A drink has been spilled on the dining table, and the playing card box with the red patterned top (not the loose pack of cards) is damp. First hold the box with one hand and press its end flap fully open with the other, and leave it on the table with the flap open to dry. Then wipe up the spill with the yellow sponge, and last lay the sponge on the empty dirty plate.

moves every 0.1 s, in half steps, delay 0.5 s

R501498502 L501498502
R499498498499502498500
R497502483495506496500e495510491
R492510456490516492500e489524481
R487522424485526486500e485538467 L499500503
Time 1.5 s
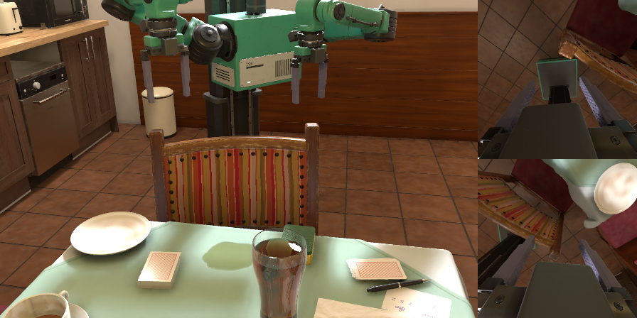C524 R456577516500600500415500447080e420524581 L546592556500600500415500447080e602549597

R478536394478536483500e483554456
R473550374475542482500e486568446
R470568362476546484500e493574439
R474584357474548488500e504578430
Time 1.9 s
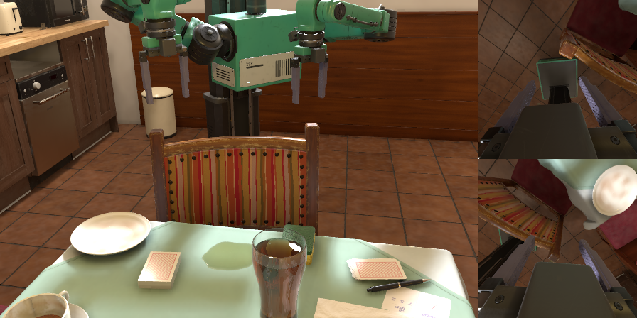C524 R456577513503600498413501450080e420525580 L546592556500600500415500447080e602549597

R484594358474544495500e517576427
R498596366473538502500e529570424
R513590378474530507500
R526574393471520510500
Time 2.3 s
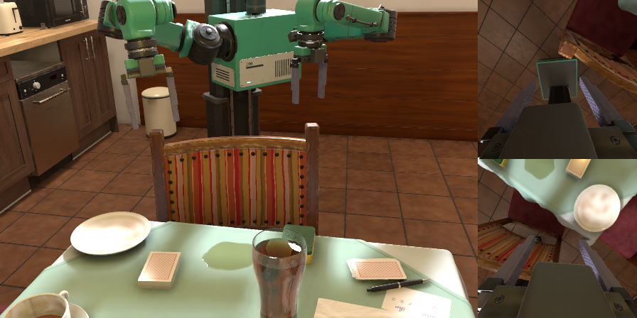C524 R450586489513597482403508475080e417536571 L545592556500600500415500447080e602549597

R536556408472512512500e547544446
R540538427475506513500e545530454
R539520444478500511500e537520468
R529508464484498508500e525514480
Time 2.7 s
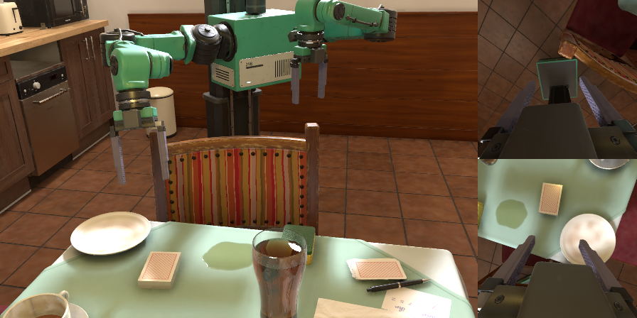C524 R448607459507593463401509504080e420553555 L545592556500600500415500447080e602549597

R516502483
R507498496495500503500
hold
hold
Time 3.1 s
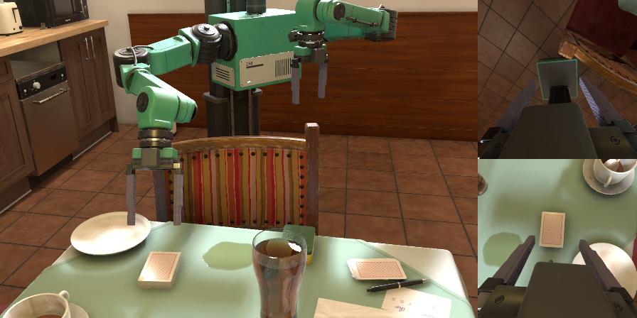C524 R455619440497585448401502510080e430562543 L546592556500600500415500447080e602549597

hold
hold
hold
R500494504
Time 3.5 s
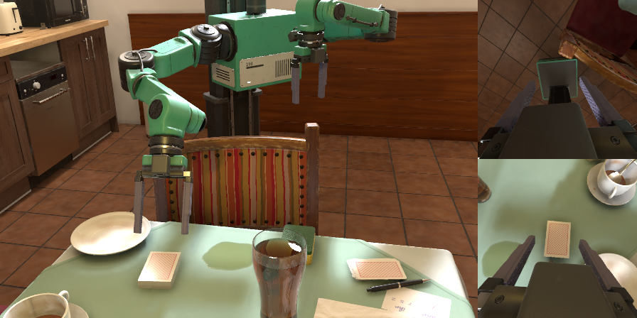C524 R458620436494582443400500510080e434564540 L545592556500600500415500447080e602549597

hold
R500496504
hold
hold
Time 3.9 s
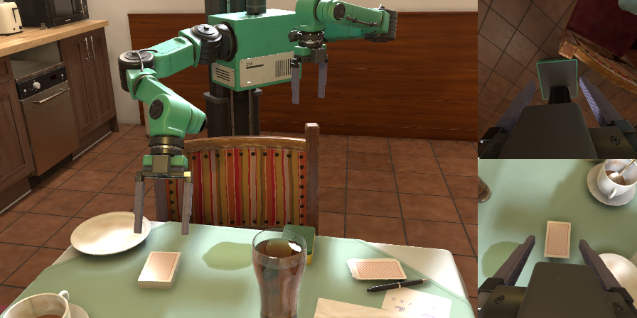C524 R458620436494582443400500510080e434564540 L546592556500600500415500447080e602549597

R498522492
R495546480
R493554476
R495546480
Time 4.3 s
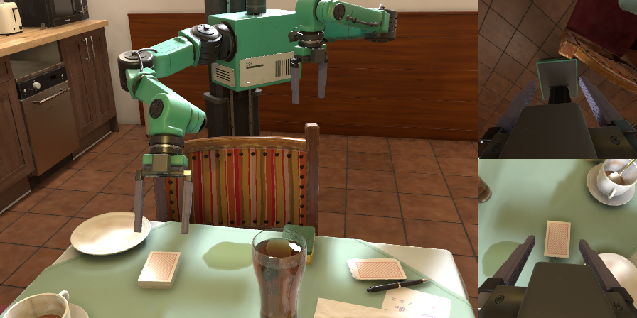C524 R458620437494582443400500510080e434564540 L545592556500600500415500447080e602549597

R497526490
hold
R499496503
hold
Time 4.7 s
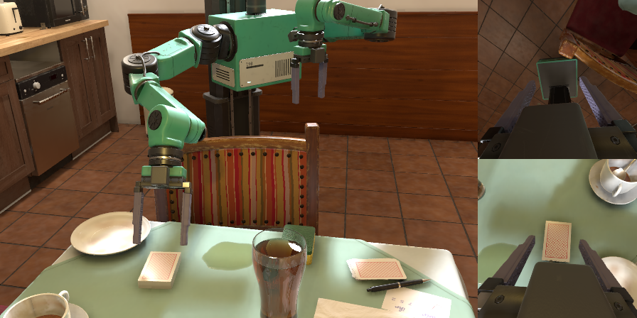C524 R458627434494582443400500510080e436566538 L545592556500600500415500447080e602549597

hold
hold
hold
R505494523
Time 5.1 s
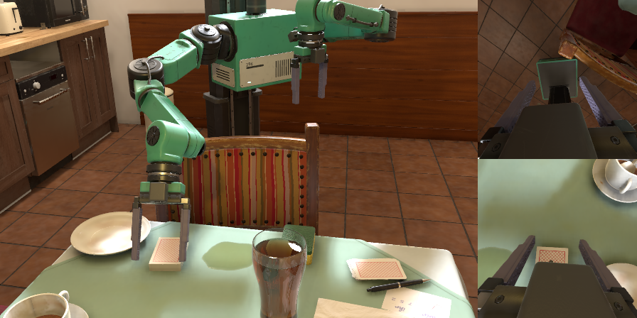C524 R457632431494582443400500510080e440569536 L545592556500600500415500447080e602549597

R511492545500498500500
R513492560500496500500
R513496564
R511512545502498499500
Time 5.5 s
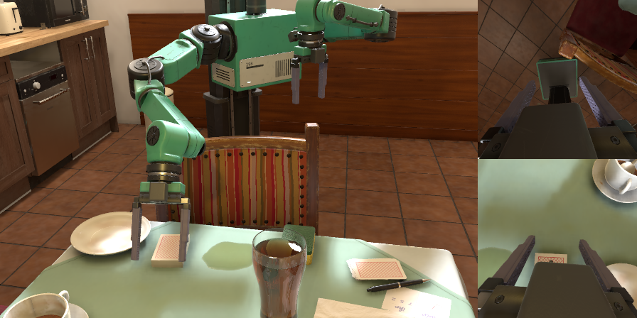C524 R457632431494582443400500510080e440569536 L546592556500600500415500447080e602549597

R504528519
R501534502
R501528497
R502514499
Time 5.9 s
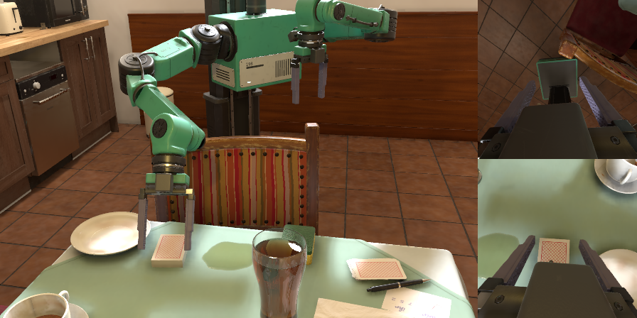C524 R459631440495582442400500508080e433567541 L545592556500600500415500447080e602549597

hold
hold
hold
R501498509498500501494
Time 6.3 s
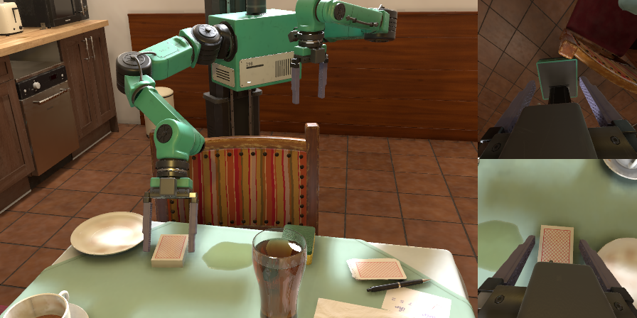C524 R460637444496582443400500508080e431566543 L546592556500600500415500447080e602549597

R501498513500500500478
hold
R503492505 L498498501498500501493
R509476506 L488496479488498507500
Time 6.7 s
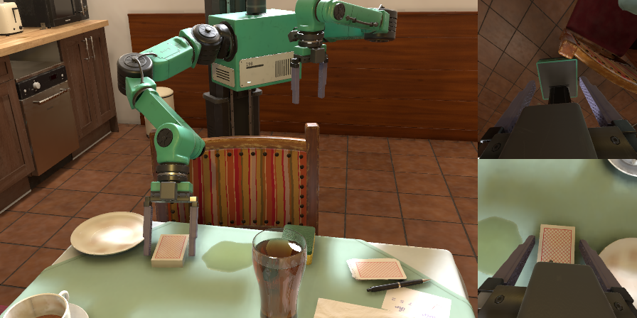C524 R460638443496582443400500508080e432567542 L545592556500600500415500447080e602549597

R514456508498498501496 L474494457477498516484
R523436512497498499500 L468492447470496520500
R532424518498494497500 L466490443469496521492
R541422522499486494500 L464488440467496522500
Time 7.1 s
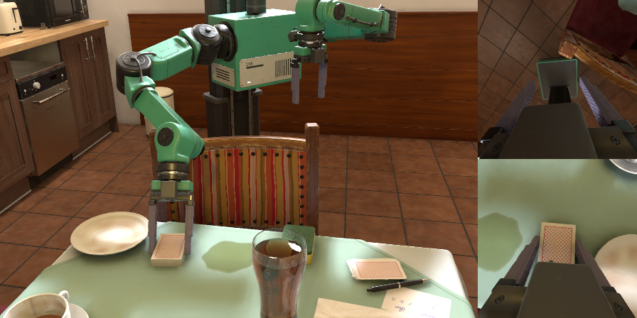C524 R460638445496582443400500508061e431567543 L545592556500600500415500447080e602549597

R547432523498478492500 L463488438467496522492
R550440521496474489500 L464488440467496522500
R548444522494472487500 L464488440467496522492
R549446524494470487500 L464484440465496523500
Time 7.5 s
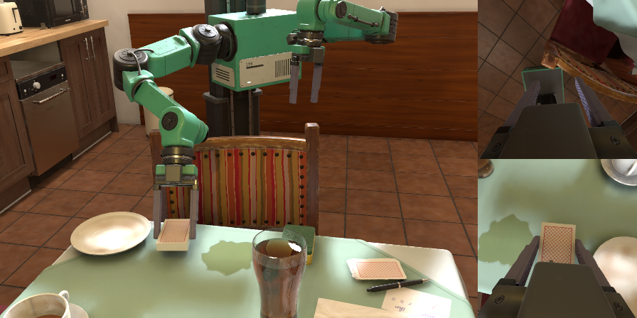C524 R464628446497581442400501506061e429564544 L540591547489598483417482447056e603551597

R549446524496470489500 L465484442465496523491
R549446524496472489500 L465484442467496522500
R549446524493472488500 L467484441467496522492
R548446525493472488500 L467484441467496522500
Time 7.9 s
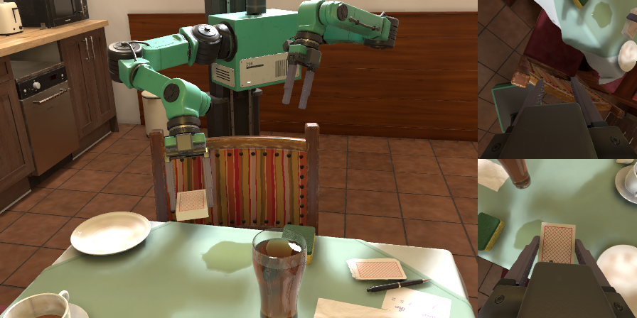C524 R474614451512580441401507490061e425560548 L532589533475588461424457452040e603554597

R546446526496472489500 L466484443467496522492
R549444527496470489500 L466484443467496522500
R549446527496470489500 L468482442465496523493
R549446527494472487500 L467482445465496523500
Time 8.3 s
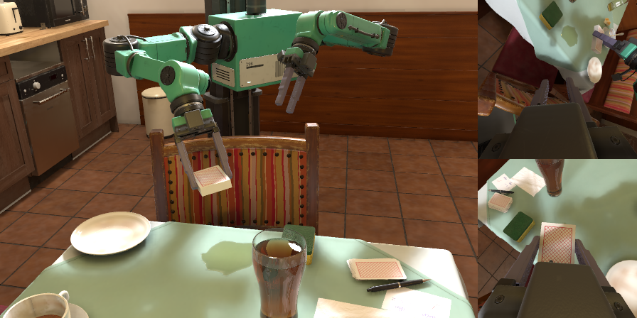C524 R484602456531575442406515468061e423557551 L524586520463571440434435463023e603559597

R546448526494472487500 L467482445467496522494
R540454523497476490500 L465486437470496520500
R530464519498482492500 L462490434475496517500
R516480511497490495500 L464498440484498512500
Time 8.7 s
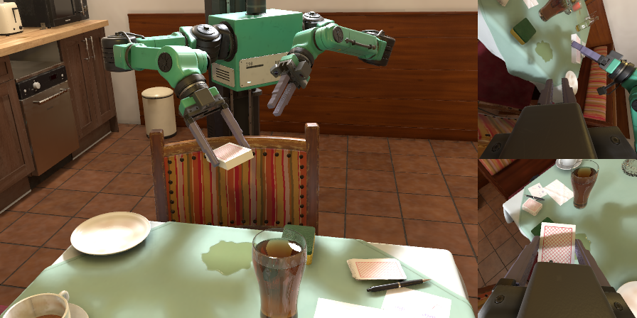C524 R495591461550569448417520448061e421555553 L517583506455548425447418479006e600566595

R506492506 L471504452
L484504474
hold
L502498503
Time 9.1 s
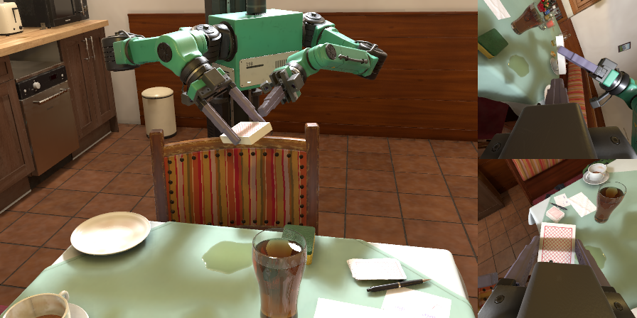C524 R504580466564563456430525433061e422555552 L509580493452523416461408497000e594574592

hold
hold
hold
R498500501
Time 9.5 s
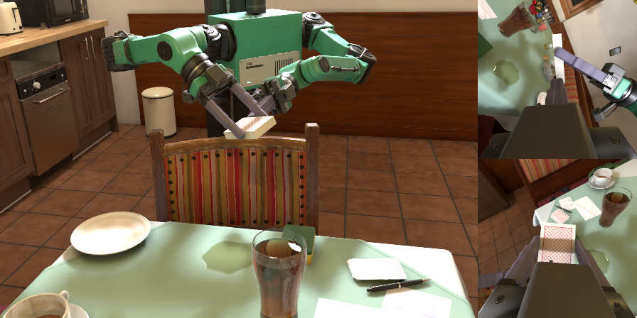C524 R505579466566562458432525431061e422555552 L504581484451517414464407501000e585575587

L500496504
hold
hold
hold
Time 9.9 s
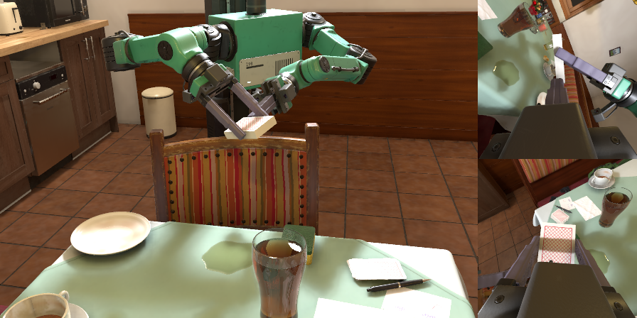C524 R505579466566562458432525431061e422555552 L504581484451517414464407501000e585575587

L490502495
L480506486
L481506488
L489504493
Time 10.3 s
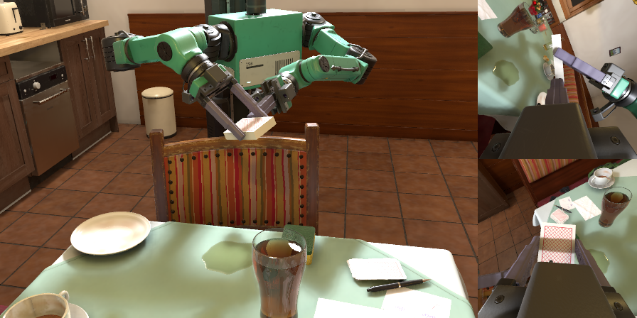C524 R505579466566562458432525431061e422555552 L504581484451517414464407501000e585575587

L492502502
L492500507
L488500512
L485500514
